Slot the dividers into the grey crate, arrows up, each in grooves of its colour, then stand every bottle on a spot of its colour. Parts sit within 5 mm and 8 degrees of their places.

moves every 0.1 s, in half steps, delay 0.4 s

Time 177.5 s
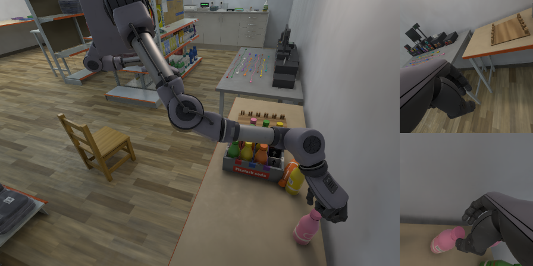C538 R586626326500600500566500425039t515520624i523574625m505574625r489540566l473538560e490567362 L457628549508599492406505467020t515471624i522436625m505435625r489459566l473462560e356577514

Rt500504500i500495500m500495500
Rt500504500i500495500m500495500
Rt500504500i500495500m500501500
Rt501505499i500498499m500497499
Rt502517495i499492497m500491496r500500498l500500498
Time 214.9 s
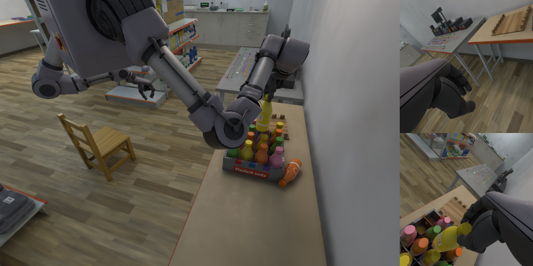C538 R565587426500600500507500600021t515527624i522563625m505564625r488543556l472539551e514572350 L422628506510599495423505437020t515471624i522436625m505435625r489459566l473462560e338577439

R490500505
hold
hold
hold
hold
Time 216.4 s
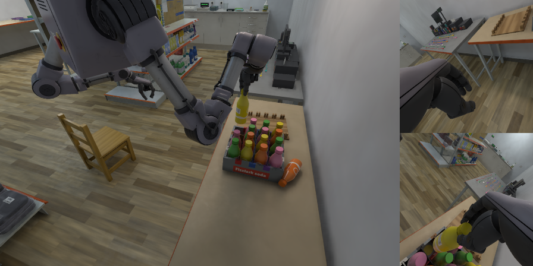C538 R546588439500600500498500600021t515527624i522563625m505564625r488543556l472539551e501586371 L422628506511599495423505437020t515471624i522436625m505435625r489459566l473462560e338577439

R500608500
R500610500
R500604500
R502576500
R502548500
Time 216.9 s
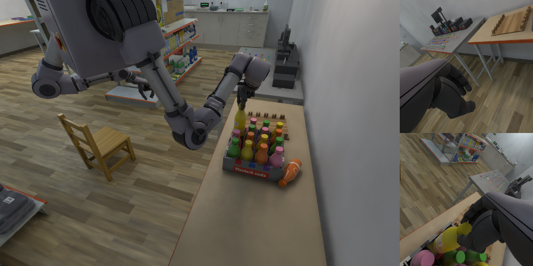C538 R545609439499600499498501600021t515527624i522563625m505564625r488543556l472539551e490590370 L422628506511599495423505437020t515471624i522436625m505435625r489459566l473462560e338577439

R502520500
hold
hold
hold
Rt502517495i499491497m500492497
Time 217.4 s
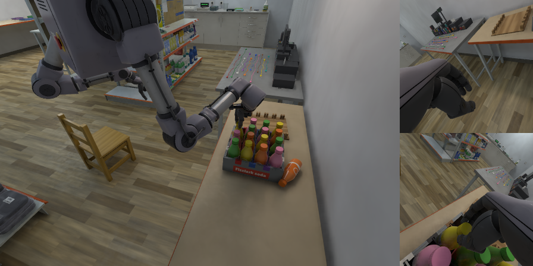C538 R545632439499600499498501600021t515527624i522563625m505564625r488543556l472539551e483593371 L422628506511599495423505437020t515471624i522436625m505435625r489459566l473462560e338577439

R500496500t500499500i500499500m500499500
Ri500501500m500501500
hold
Rt500501500i500501500m500501500
Rt500500499i500501500m500501500
Rt500496500i501505500m500505500
Rt500493500i501509500m500508500r500498505l500499504
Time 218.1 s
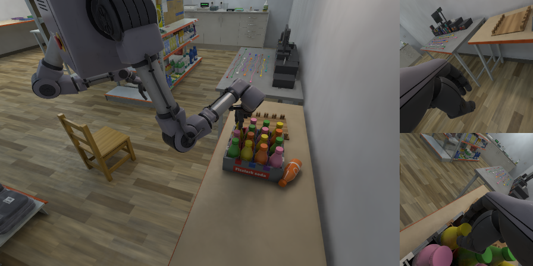C538 R545632439500600499498501600024t515525624i522563626m505565626r488543556l472539551e483593371 L422628506511599495423505437020t515471624i522436625m505435625r489459566l473462560e338577439

R502488498500502500500t500498500i500504499m500503499r500499505
R506464492498510502500t500499500i500503500m500502500r500499505l500499505
R511448481496520506500t500501500r500499505l500499504
R520450469497532510500t500501500l500499504
R526460460497540512500r500499503
R527470456497544514500
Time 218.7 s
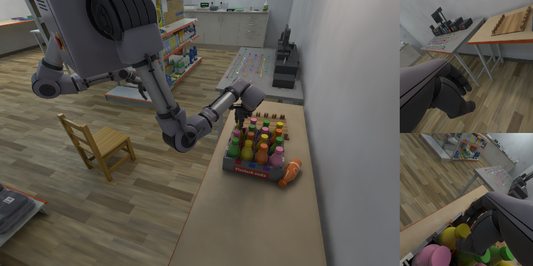C538 R546630439500600499499501600036t515520624i523571625m505572625r488541560l473539555e483593371 L422628506511599495423505437020t515471624i522436625m505435625r489459566l473462560e338577439

R527480456497546514500r500500501
R527488456499546514500
R525492456499544514500
R525494456501544514500
R525496456501544514500
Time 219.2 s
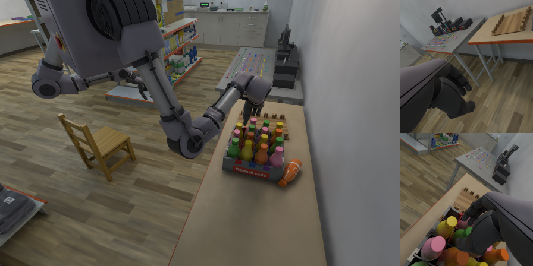C538 R550620431490599497528505596036t515521624i523572626m505572626r489540565l473537559e488590361 L422628506511599495423505437020t515471624i522436625m505435625r489459566l473462560e338577439

R525498456503544514500
R525500456505544514500
R527500454505546512500
R525502454505544512500
R523504455507544512500
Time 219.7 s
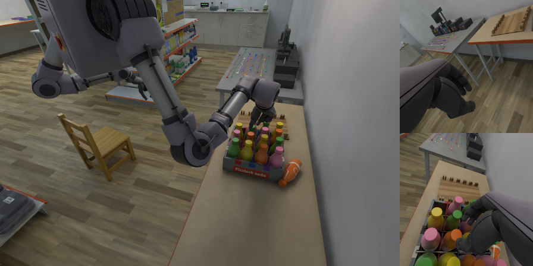C538 R557617418476597505566513574036t515521624i523572626m505572626r489540566l473537559e493584346 L422628506511599495423505437020t515471624i522436625m505435625r489459566l473462560e338577439

R523506455507544512500
R525506452509546512500
R525506454511544509500
R523508455511544509500
R521512455511544509500
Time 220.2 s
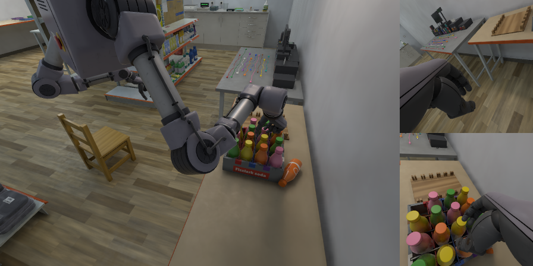C538 R564618407470593521588518543036t515521624i523572626m505572626r489540566l473537559e496574331 L422628506511599495423505437020t515471624i522436625m505435625r489459566l473462560e338577439

R521514455510546507500
R521516455512546507500
R521518455512546505500
R521522455512544505500
R519528457514544503500
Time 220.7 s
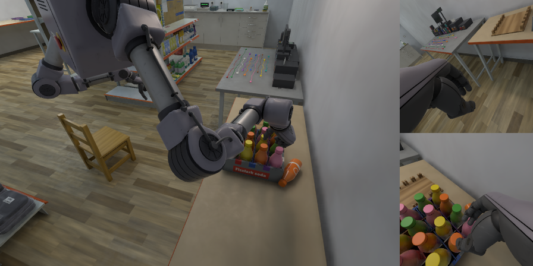C538 R570620395475587541597525506036t515521624i523572626m505572626r489540566l473537559e498563318 L422628506511599495423505437020t515471624i522436625m505435625r489459566l473462560e338577439

R521534455514546503500
R519540455514546501500
R521550455514546499500
R519566457514544499500
R518586461512542499500
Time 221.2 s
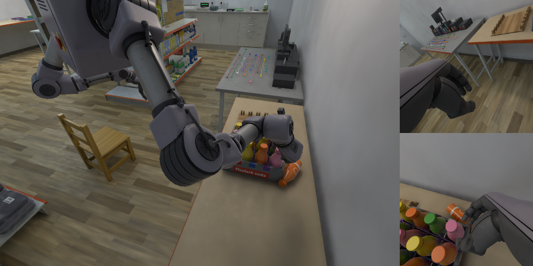C538 R577625384492580559590531471036t515521624i523572626m505572626r489540566l473537559e496558313 L422628506511599495423505437020t515471624i522436625m505435625r489459566l473462560e338577439

R514608469510534497500
R507608484506522498500
R502592494
R502558500500504500500
R502528498
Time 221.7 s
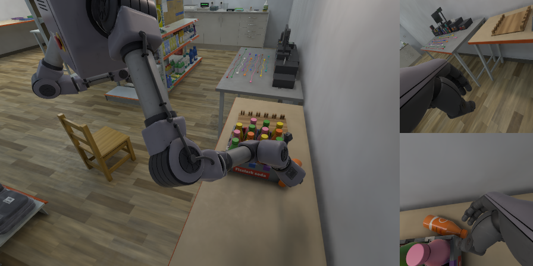C538 R583643373516572567573537442036t515521624i523572626m505572626r489540566l473537559e487570319 L422628506511599495423505437020t515471624i522436625m505435625r489459566l473462560e338577439

hold
hold
hold
R505514512
R509526521
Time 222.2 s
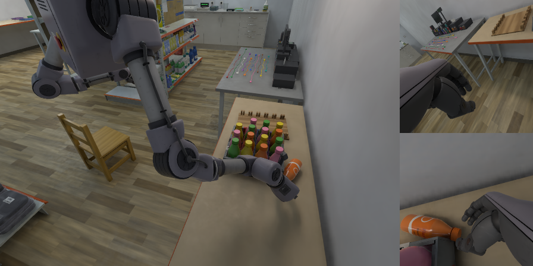C538 R584659371522571567569538438036t515521624i523572626m505572626r489540566l473537559e484582334 L422628506511599495423505437020t515471624i522436625m505435625r489459566l473462560e338577439

R510528529
R509524523
R505518516
R503512512
hold
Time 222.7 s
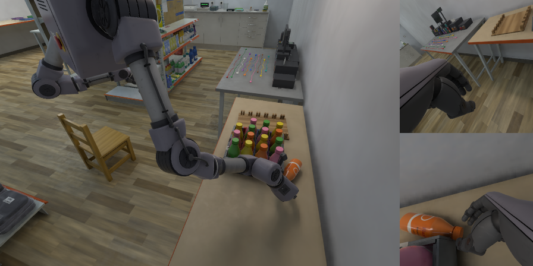C538 R585663374522571567569538438036t515521624i523572626m505572626r489540566l473537559e485583338 L422628506511599495423505437020t515471624i522436625m505435625r489459566l473462560e338577439

hold
Rt501500501i500497500m500498500
R502500502t501504501i499494500m500494500
hold
Rt501505500i499494500m500494500
Rt501501500i499494500m500494500
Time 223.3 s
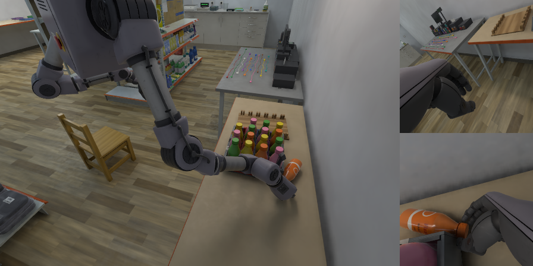C538 R586666377522571567569538438035t514522624i523572626m505572626r489540566l473537559e487586345 L422628506511599495423505437020t515471624i522436625m505435625r489459566l473462560e338577439

Rt501502499i500498499m500499499
Rt502514496i499493497m500495497r500500499l500500499
Rt504527492i499488496m500490495r500500497l500500497
Rt504530490i499486496m500487495
Rt503523493i499488497m500489496r500500497l500500497
Ri499487496r500500497l500500498
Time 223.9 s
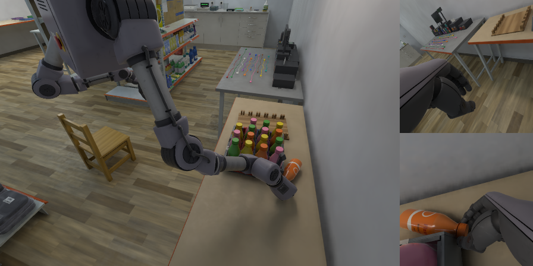C538 R586666377522571567569538438026t514524625i522565626m505565626r489540566l473537559e487586345 L422628506511599495423505437020t515471624i522436625m505435625r489459566l473462560e338577439

Rl500500498
Rr500500497l500500498
hold
Rr500501497l500501498
hold
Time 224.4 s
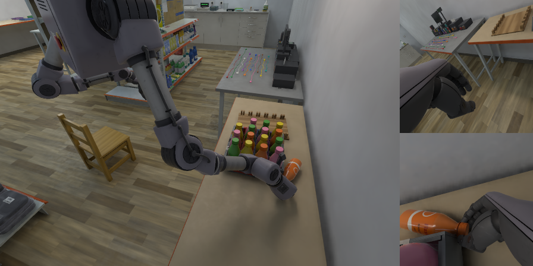C538 R586666377522571567569538438023t514527624i522566626m505566625r489540562l473538555e487586345 L422628506511599495423505437020t515471624i522436625m505435625r489459566l473462560e338577439

R504498498498498500500
R510496495498494500500t504522493r500501499l500501499
R517494491498488502500
R523492487496482502500
R529492484494478504500t504525491i499486495m500487494r500501499l500501499
R533490484494476504500t504528490i499484495m500486494
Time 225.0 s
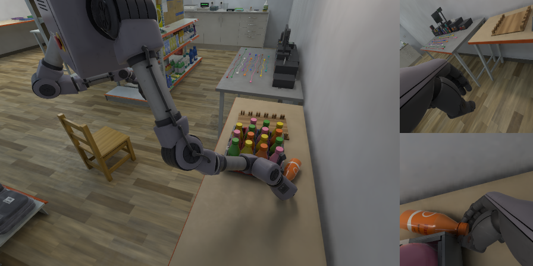C538 R587666377521571567569537438023t513527624i522565625m505566625r488541557l473538552e487586345 L422628506511599495423505437020t515471624i522436625m505435625r489459566l473462560e338577439

R535488486492476504500t505531488i499483494m500484493
R533486488490476505500
R528484492490480505500
R520486497492486504500
R508494498494494502500
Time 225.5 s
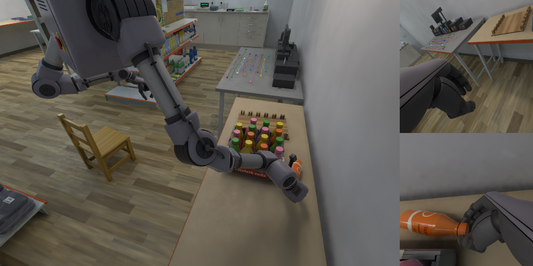C538 R593664374507574567578537450022t513528624i522565625m505565625r488543556l472540551e496582344 L422628506511599495423505437020t515471624i522436625m505435625r489459566l473462560e338577439

hold
R500500500
hold
R502498502498500500500
R504492502494496502500
